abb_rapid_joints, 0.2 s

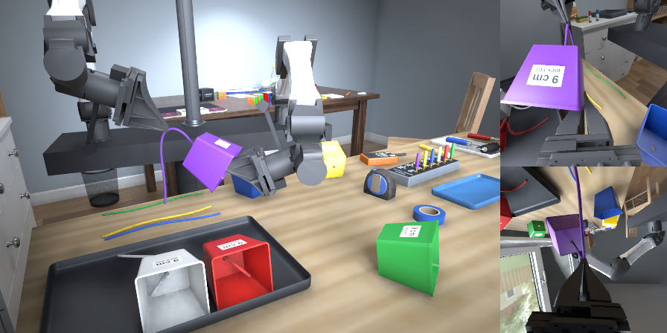R joints 5 24 96 39 23 -53, 453 -125 213, 6 93 -36, -96 16 24, 1. L joints 17 65 64 53 20 88, 470 -8 124, -28 -90 -34, -95 30 -1, 1. Camera 1145 -143 364, -90 26 -34, 29 96 -3
T_ROB_R: MoveAbsJ [4.5,23.8,95.7,39.5,22.6,-52.7], vmax, fine, tool0;
T_ROB_R: g_MoveTo 1.4;
T_ROB_L: MoveAbsJ [16.9,64.7,64.1,53.1,20.1,87.5], vmax, fine, tool0;
T_ROB_L: g_MoveTo 0.9;

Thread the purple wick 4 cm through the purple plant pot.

T_ROB_R: MoveAbsJ [5.1,24.5,95.2,39.1,22.6,-53.1], vmax, fine, tool0;
T_ROB_R: g_MoveTo 0.0;
T_ROB_L: g_MoveTo 0.0;
